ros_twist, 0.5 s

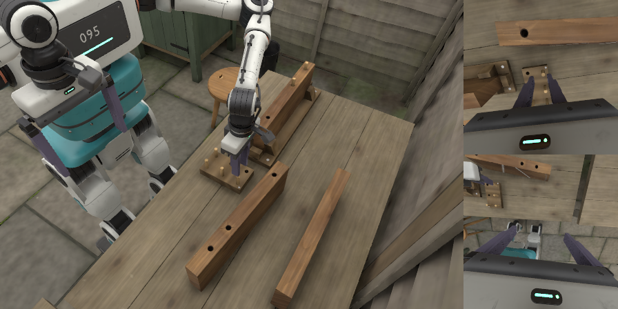R 310 -161 1123, 0 0 -100, 0 -100 0, 128. L 447 150 830, 0 0 -100, 8 -100 0, 35. Base. Camera 762 -316 1596, -37 50 -78, 80 60 0

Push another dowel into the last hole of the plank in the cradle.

right_twist: {linear: {x: 0.000, y: 0.000, z: 0.000}, angular: {x: 0.00, y: 0.00, z: 0.00}}
right_gripper: {position: 0.128}
left_twist: {linear: {x: 0.001, y: -0.013, z: -0.094}, angular: {x: 0.00, y: 0.00, z: 0.00}}
left_gripper: {position: 0.035}
cmd_vel: {linear: {x: 0.000, y: 0.000}, angular: {z: 0.000}}
